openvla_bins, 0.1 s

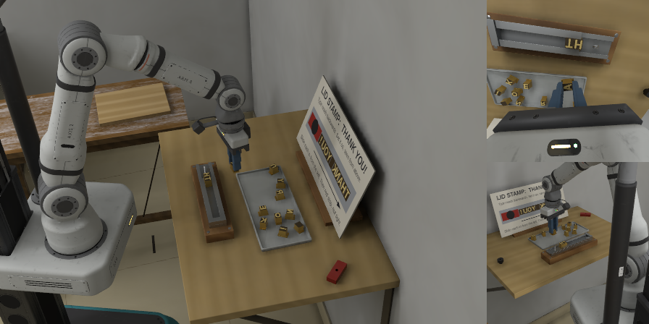R -23 2 1780, 6 76 64, -39 -57 72, 17. Camera 1242, -5 -76 -64

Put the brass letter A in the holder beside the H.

118 126 130 126 96 101 0
